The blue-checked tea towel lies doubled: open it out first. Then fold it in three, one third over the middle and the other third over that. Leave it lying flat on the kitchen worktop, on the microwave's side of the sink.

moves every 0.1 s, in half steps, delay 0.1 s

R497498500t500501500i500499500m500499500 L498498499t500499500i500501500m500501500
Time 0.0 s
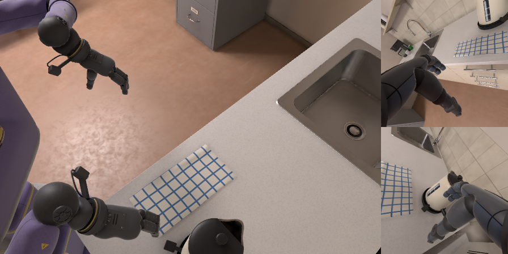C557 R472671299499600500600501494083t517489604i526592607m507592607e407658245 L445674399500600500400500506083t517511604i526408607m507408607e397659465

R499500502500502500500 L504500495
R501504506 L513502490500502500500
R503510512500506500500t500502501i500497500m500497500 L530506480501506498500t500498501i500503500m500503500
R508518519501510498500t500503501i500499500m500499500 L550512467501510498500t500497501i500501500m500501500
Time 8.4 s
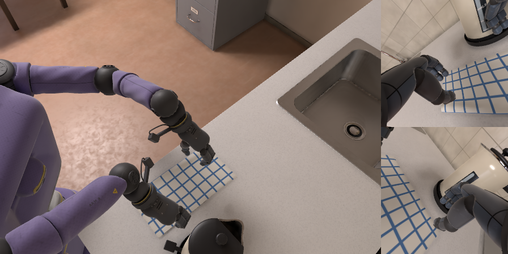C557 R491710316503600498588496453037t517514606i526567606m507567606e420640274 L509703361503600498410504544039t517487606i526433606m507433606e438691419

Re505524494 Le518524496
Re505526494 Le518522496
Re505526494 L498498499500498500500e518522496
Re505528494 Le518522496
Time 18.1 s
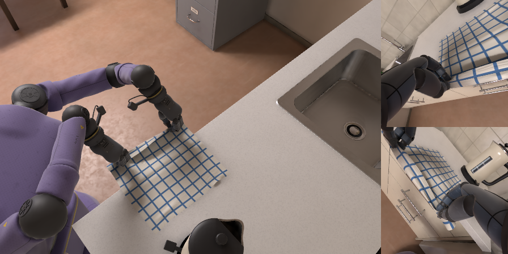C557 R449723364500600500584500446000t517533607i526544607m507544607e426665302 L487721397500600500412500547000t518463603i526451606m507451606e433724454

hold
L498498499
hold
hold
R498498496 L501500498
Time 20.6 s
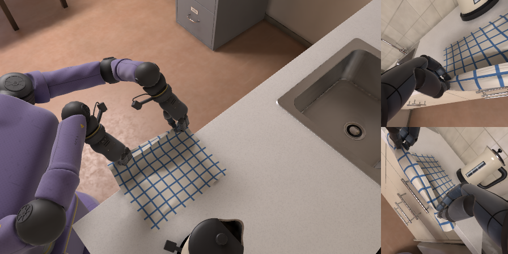C557 R453713360500600500584500446000t517533607i526544607m507544607e427661298 L493711391500600500411500547000t518463603i526451606m507451606e432711448

R535494454 L535494454
R534506455 L534506455
R529518459 L529518462
R524526465e505504471 L523526467
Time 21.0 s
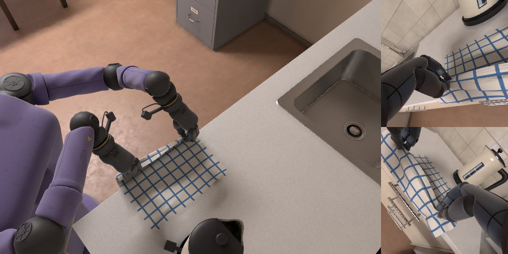C557 R460713351500600500584500446000t517533607i526544607m507544607e429661289 L501712381500600500411500546000t518463603i526451606m507451606e438708438

R519530472e504506481 L518530473
R514530478e507512488 L514530478
R510528483 L510526483
R508522486 L507522488
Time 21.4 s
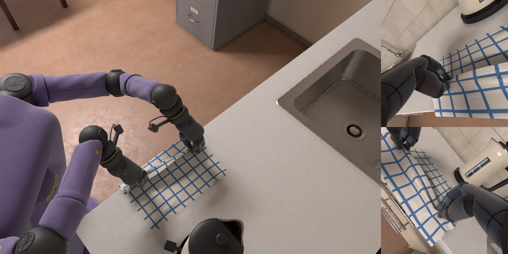C557 R465720345500600500584500446000t517533607i526544607m507544607e430662284 L505719376500600500411500546000t518463603i526451606m507451606e440711433

R504516491 L504514491
R502508494 L502508494
R498502496 L500502497
hold
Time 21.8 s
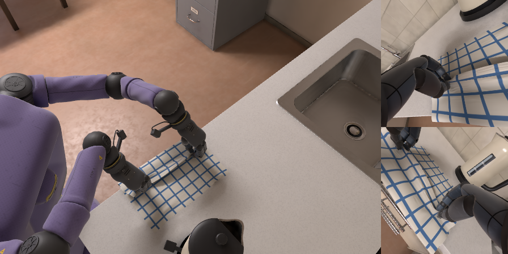C557 R466723344500600500584500446000t517533607i526544607m507544607e431664283 L507722374500600500411500546000t518463603i526451606m507451606e440713431

hold
hold
R498500499 L498500499
R498504499 L498504499
R498506499 L498508499
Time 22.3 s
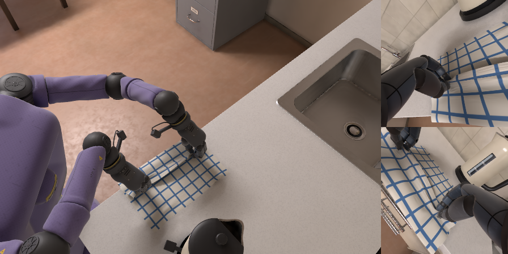C557 R466724344500600500584500446000t517533607i526544607m507544607e431664283 L507722374500600500411500546000t518463603i526451606m507451606e440713431

R497506498 L497510500
R497504498
R498502496 L498500499
R503502492499498502500 L502502494500498500500
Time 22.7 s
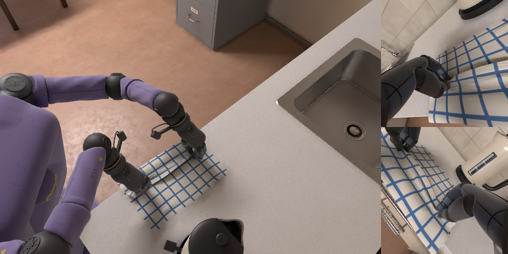C557 R466725344501600500584500447000t517533607i526544607m507544607e431665283 L507724374501600500411501546000t518463603i526451606m507451606e439714432

R508502486499496502500 L504500491500496500500
R512502481500496500500 L507500488502496501500
R512502481500496500500 L507500488502496501500
R509502484500496500500 L506500489500496500500
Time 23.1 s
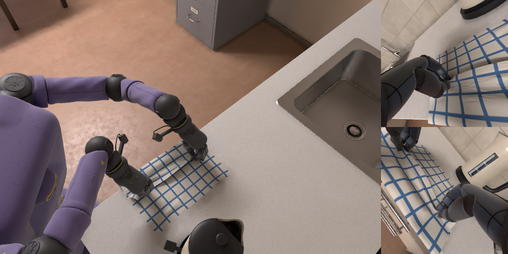C557 R468725341500600500586500449000t517533607i526544607m507544607e431665281 L508724373500600500410500544000t518463603i526451606m507451606e440714430

R507502488t503530486i500481488 L503500492i500516491
R504502491t503523490i500487492m500493496 L504500495t501487495i500512494m500506497
R503502492t501510496i500497496m500500498 L504500495t500501500i500502498m500499499
R505502494t500495499i500510499m500509499 L504500495t499510502i500496500m500495500
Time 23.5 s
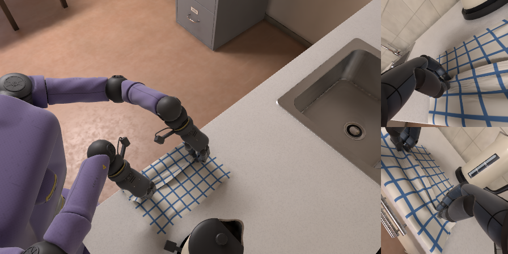C557 R470725339500600500586500450000t517533607i526544607m507544607e432666278 L509724371500600499410501543000t517463603i526451606m507451606e441713428

R505502494t500498499i500505499m500505499 L505502496t499513503i500493501m500493501
R504500495t500488499i500513500m500513500 L505500496t499515502i500491501m500491501
R504500495t500491499i500509500m500509500 L504500495t500515502i500489501m500489501
R505500496t500485500i500514500m500514500 L504502495t500515501i500489501m500489501
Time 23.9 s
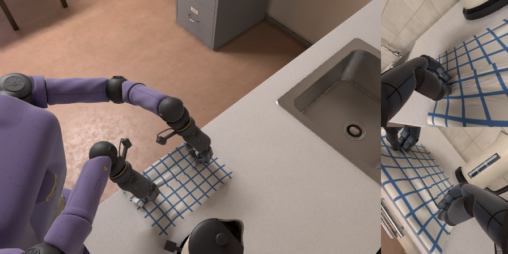C557 R471725338500600500586500450013t517527605i526555606m507555606e432666277 L511724371501600500410501543017t516476605i526443606m507443606e441712426

R506500495t500488500i500511500m500511500 L504502495t500514500i500489500m500489500
R505498494t500486500i500513500m500513500 L502502497t500513500i500491500m500491500
R504498495i500510500m500510500 L502502497i500493500m500493500
Rt500492500m500502501
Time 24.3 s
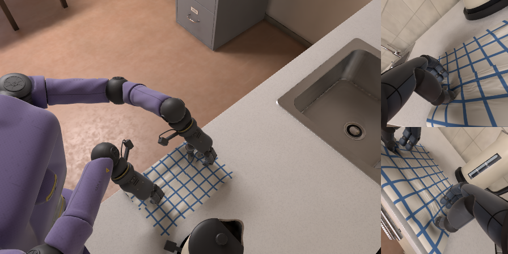C557 R473725337500600500586500450040t517513605i526568606m507568606e432666277 L512724370500600499410501543039t516488605i526433606m507433606e442712425

Rt500507500i500498500m500498500 Lt501492500i500503500m500501500
R498498499t501520498i500488499m500492500 Lt502479497i500512498m500507499
Rt502530494i500482496m500489499 Lt502470493i500519495m500511498
Rt502527492i500482495m500490498 Lt502473492i500518495m500509498
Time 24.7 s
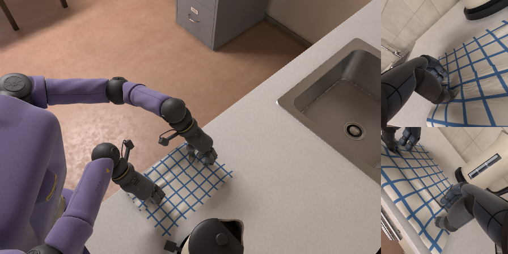C557 R473725337500600500586500450018t517527603i526561605m507561605e432666277 L513724370500600500410500543017t518472603i526440605m507440605e442712425

Rt502516495i500487496m500494499 Lt501486496i500512497m500505500
Rt500502500i500494499m500500501 Lt500499501i500505499m500500501
Rt499496503i500498501 Lt499505503i500501501m500498502
Rt499495503 Lt499505503
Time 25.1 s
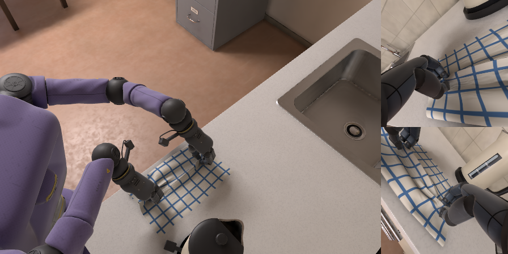C557 R473726337500600500586500450000t518539601i526554604m507554604e432666277 L512724370500600500410500543000t518462601i526447604m507447604e442712425

Rt499495503i500499501 L498498499t499506503i500500501
Rt499495502i500500501m500502501 Lt500505502
Rt500496502 Li500499501m500498501
Rt500496501i500500501 Lt500504501
Rm500501501
Ri500500501 Lt500504501i500499501
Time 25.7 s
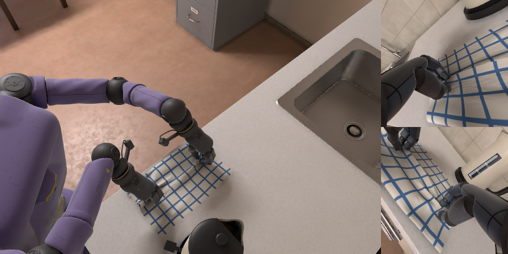C557 R473725337500600500586500450009t517531605i526555606m507555606e432666277 L513724370501600500410501543007t517468604i526446605m507446605e442712425

hold
Rt500499500i500501500 Lm500499501
R497500500t500496501i500503500m500503500 Lt500505501i500497501m500497501
R497502500t500490501i500508500m500508500 L496500499t499511502i500492501m500492501
R497502500t500484501i500512501m500512501 L494500501t500517502i500487501m500487501
R494502501t500484501i500511501m500511501 L494502501t500516500i500488500m500488500
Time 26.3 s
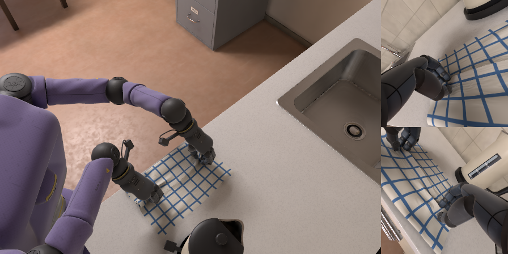C557 R473725338500600500586500450019t517525605i526560606m507560606e432666277 L512724370501600500410501543019t517475605i526441606m507441606e442712425

Rt500485500i500509500 L494502501t500514500i500491500m500491500
R494502501t500489500i500507500m500504500 L494502501t500512499i500494500m500496500
R494502501t500490500i500506500 L494502501i500496500m500497500
R494502501t500492500 L496502502t500507500
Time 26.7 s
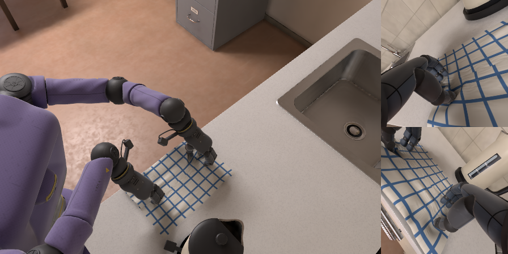C557 R472725338500600500586500450039t517513605i526568606m507568606e432666277 L512724370500600500410501543041t517488605i526431606m507431606e441712426

R494502501i500505500 L496502502t500503500
R494502501t500496499 L494502501
R493502502 L493502502t500493500i500503500m500502500
Rt500497500i500503500 Lt501485500i500508499m500505500
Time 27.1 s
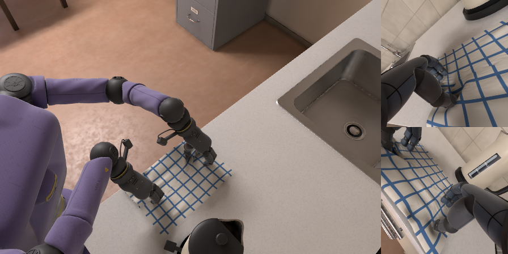C557 R472725338500600500586500450046t517508605i526570606m507570606e432666277 L511724370501600499410501543048t517493605i526429606m507429606e441713426

Rt500506501i500497500m500498500 Lt501479498i500513498m500507499
Rt500515500i500491499m500494500 L497502500t501482497i500512497m500506499
Rt501524497i500485497m500491499 Lt501490499i500508499m500504500
Rt501522496i500485497m500492499 Lt500498500m500502501
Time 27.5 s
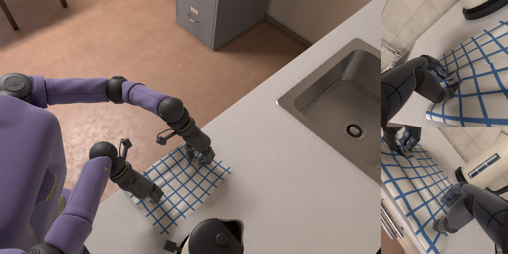C557 R471725338500600500586500450042t517511606i526568606m507568606e432666277 L511724371500600500410500543022t517476604i526438605m507438605e441713426

Rt501512498i500490498m500495500 Lt500503501i500502500
Rt500501500m500498500 Li500502501m500500501
Rt500496501i500497500m500500501 Lt499504501
Rt499495502i500499501 Li500501501
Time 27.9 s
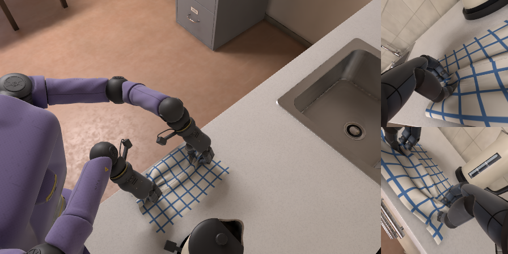C557 R471726338500600500586500450014t517527604i526557605m507557605e432666277 L511724371501600500410501543019t517476605i526441606m507441606e441713427

hold
Rm500501501
Rt500497501m500500501
Lt500502501
R497496500t500495501i500502501m500503501 L497496500t500504501i500498501m500498501
R497492500t500494501i500504501m500504501 L497492500t500505500i500497500m500497500
R497488500t500486501i500512501m500512501 L498488499t500512500i500490500m500490500
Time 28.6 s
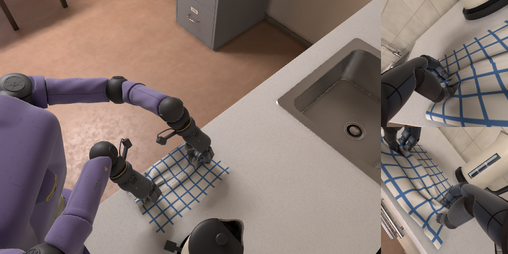C557 R471725338500600500586500450019t517524605i526558606m507558606e432666277 L511724371500600500410500543022t517478605i526441607m507441607e441712427

R497486498i500511500m500511500 L497486498i500490500m500490500
R497488498 L496486499
R498492499 L497490500
R498486499 L498484499
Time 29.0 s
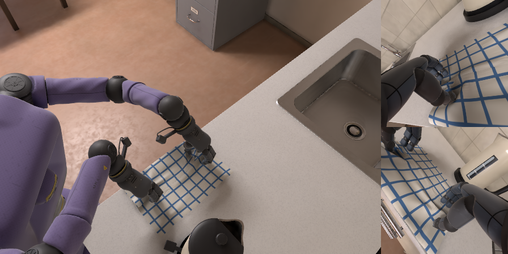C557 R471723338500600500586500450042t517512606i526569606m507569606e431665277 L511722371500600500410500543042t517489605i526431607m507431607e441711426

R498474499i500501500m500501500e493484500 L498474499
R497460498 L496460499
R496452499500498500500 L497452500
R497456500 L498454499
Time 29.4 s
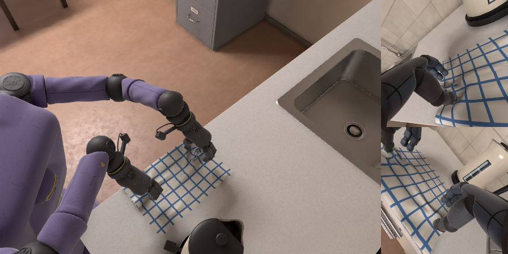C557 R471716338500600500587500450044t517511606i526570606m507570606e429661277 L511714371500600500410501543044t517489605i526430607m507430607e442707425

R500462500 L498462499
R498476499 L498476499
hold
hold
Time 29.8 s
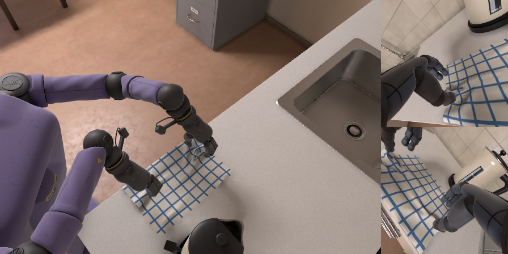C557 R471711338500600500587500450044t517511606i526570606m507570606e428659277 L511710371500600499410500543044t517489605i526430607m507430607e443704424

hold
L496498499
hold
Re491484506
Re480466513
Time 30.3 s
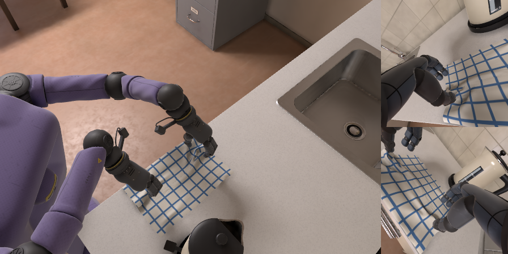C557 R471711338500600500587500450044t517511606i526570606m507570606e428659277 L511710371500600500410501543044t517489605i526430607m507430607e443704424

R497496500e474458515
Re474460518
Re473462522
hold
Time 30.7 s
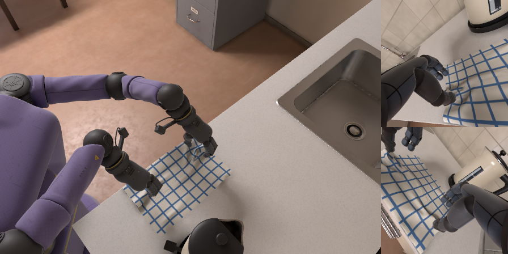C557 R471711339500600500587500450044t517511606i526570606m507570606e423650280 L511709371500600499410501543044t517489605i526430607m507430607e443704424

hold
hold
hold
hold
R501498496500502500500 L497502510499498494500i500501500m500501500
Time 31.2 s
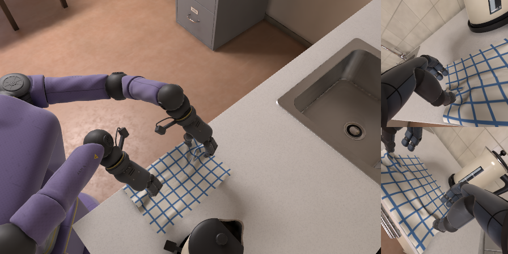C557 R471711338500600500587500450044t517511606i526570606m507570606e421647282 L511710371500600500410501543044t517489605i526430607m507430607e443704424

R506498489t500501500i500499500e501502498 L497510520496498489500t500498500
R512498484500504500500t500505499i500497500m500498500e502502494 L497522533492500484500i500502500m500502500
R517498478500504500500t500501500i500499500m500499500e506506492 L498530536490500477500i500501500m500501500
R522502474500506500500t500506499i500495499m500498499 L501534526488498473500t500495500i500503500m500502500
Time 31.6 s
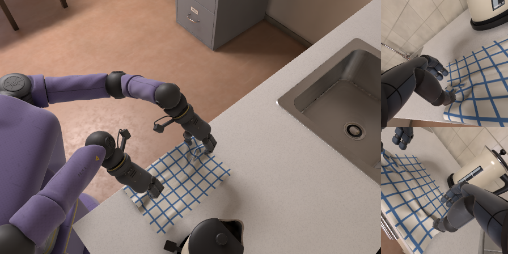C557 R473711337500600500586500449042t517512606i526569606m507569606e421647281 L511713375508600497410508542042t517488605i526431607m507431607e441709430

R523504472500506500500t500499500i500499500m500499500 L505534506488500476500t500499500i500501500m500501500
R523504472500506500500t500505500i500496500m500498500 L513522490492500484500
R522504471501504498500t500499500i500500501m500501500 L520510480496500492500t500502500
R520506473501504498500t500505500i500497500m500499500 L525504471498500496500
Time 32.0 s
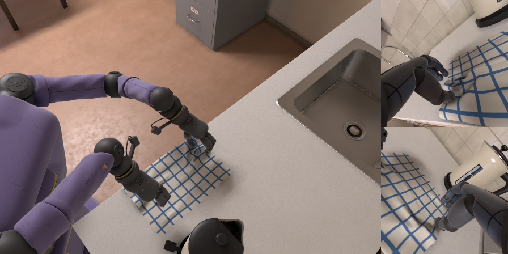C557 R478712331499600500584500445037t517515606i526567606m507567606e422649278 L513719377524597489412526540038t517486605i526433607m507433607e436719437

R519506474500506500500t500499500i500500501 L526502469
R521506476500506500500t500504500i500497500m500498500 L524496468503500502500
R522506474500506500500t499500500m500498500e516528482 L524492468504500508500t500499500i500501500
R522510471500506500500t500505499i500496499e518530483 L524484458506498515500t500495500i500504499m500502499
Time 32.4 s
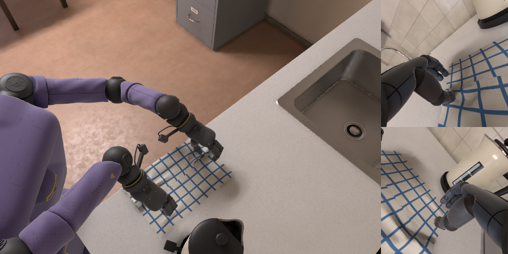C557 R483714326500600500581500442034t517517606i526566606m507566606e423651276 L519720371525596489413527540039t517487605i526433607m507433607e439717430

R522514471500506500500t499500500i500498500m500498500e516526489 L525480451512496521500t500498500i500502500m500502500
R520512473498504499500t500504500i500497500e510518493 L521480443512496521500t500494500i500504500m500502500
R518510476498504499500t500498500i500500501m500501500 L520490440510494520500t500500501i500500501
R516510482500504500500t500503500i500497500m500499500 L518498446508494516500t500501500
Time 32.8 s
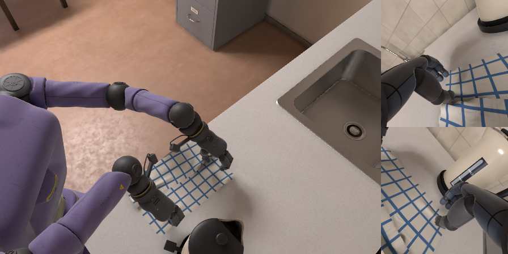C557 R488717320500600500579500439028t517519605i526563606m507563606e426656273 L525717361511599495409512540034t517484605i526435606m507435606e444706414

R511508486500504500500t500498500i500499500 L513500457506496512500t500502500i500499500m500499500
R507504490e510518497 L506500472504498508500
Re508516496
hold
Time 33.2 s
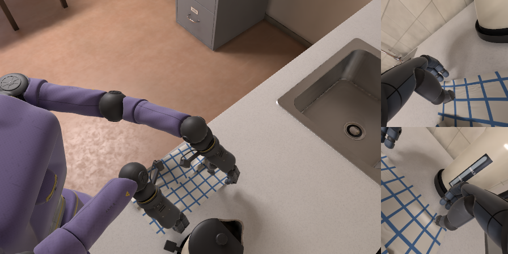C557 R492719316500600500578500437028t517519605i526562606m507562606e428659271 L528718351500600500407500537035t517485606i526435607m507435607e444694395

hold
hold
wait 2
R497496500
hold
